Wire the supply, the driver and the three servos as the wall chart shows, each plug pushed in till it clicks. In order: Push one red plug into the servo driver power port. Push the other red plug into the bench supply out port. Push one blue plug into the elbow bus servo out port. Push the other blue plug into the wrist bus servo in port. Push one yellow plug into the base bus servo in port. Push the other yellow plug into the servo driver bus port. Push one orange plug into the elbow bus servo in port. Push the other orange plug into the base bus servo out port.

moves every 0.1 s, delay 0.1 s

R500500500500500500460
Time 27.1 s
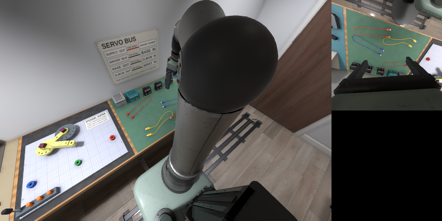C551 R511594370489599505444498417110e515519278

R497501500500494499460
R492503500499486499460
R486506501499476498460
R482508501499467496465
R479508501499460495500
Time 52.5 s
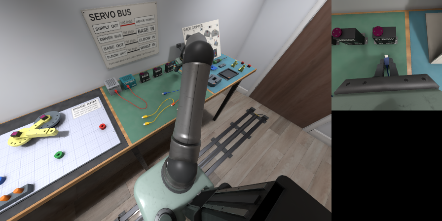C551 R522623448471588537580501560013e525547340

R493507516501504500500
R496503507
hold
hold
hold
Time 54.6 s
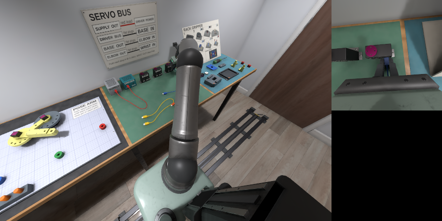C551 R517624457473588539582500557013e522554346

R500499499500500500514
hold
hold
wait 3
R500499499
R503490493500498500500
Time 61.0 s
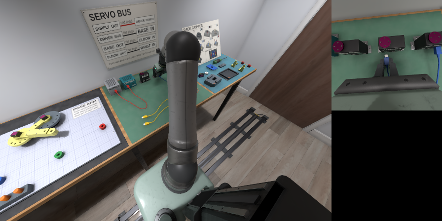C551 R488624432474590536582501557013e511536328

R496500506
R496501506
R496500505
R496499506
R495499507501500500500
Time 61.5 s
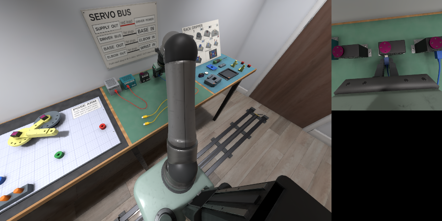C551 R487624435475590535582501557013e510538331

R494499508
hold
hold
R499499501
R500499499
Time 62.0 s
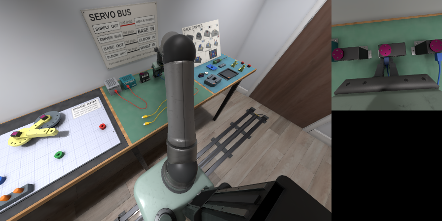C551 R486624436475590536582501557013e510539331

hold
R500499498
hold
hold
R501499498500500500514
hold
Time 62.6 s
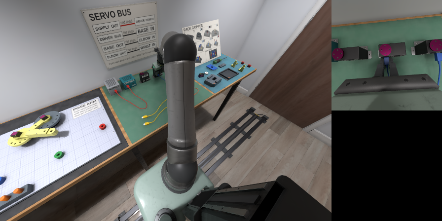C551 R486624435475589537582500557027e510538330

hold
hold
R501495497500499500500
R504485492500498500500
R504479482500494500500
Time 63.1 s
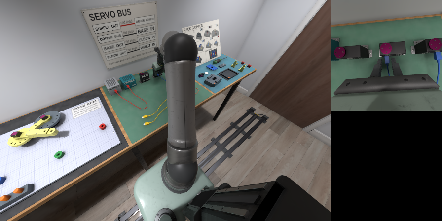C551 R487621434474589537582500558027e511536328

R501481469499489500500
R497488456499483500500
R494496445499479500500
R491501440500477500500
R490502437500476499500
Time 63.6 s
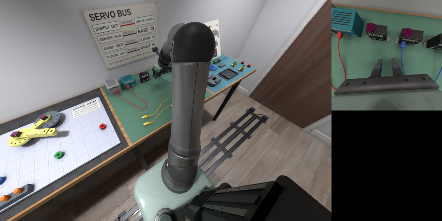C551 R485616408464590526558500581027e516527311

R490502437499476499500
R490502437499476500500
R491502437499476500500
R491502437499477499500
R491502437499477499500
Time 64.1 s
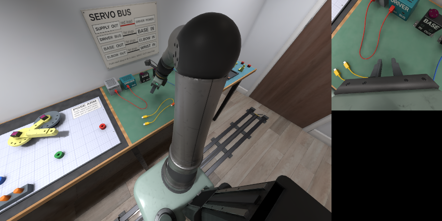C551 R479617374458590508518499598027e515521290

R492502437499476499500
R493503442499476500500
R494504450499477500500
R495508462499481499500
R497514476499487499500
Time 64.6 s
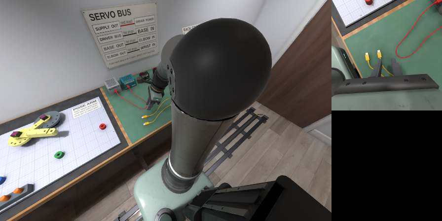C551 R475619345459591490476500597027e512519275

R499514488499493500500
hold
hold
R500500500
hold
R499503500
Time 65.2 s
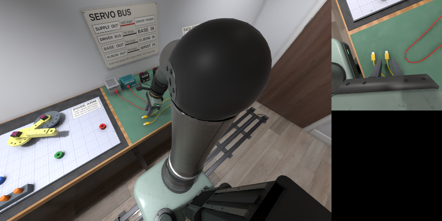C551 R475623342460591487470501595027e512519276

R496508499500499500500
R494512499
R494514499
R494513498500499500500
R495511498
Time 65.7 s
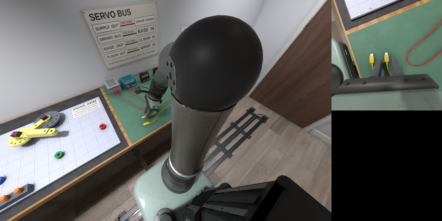C551 R472628341460591486469501595027e512519281

R497507499
hold
hold
R500500500
hold
R500500500500500500473
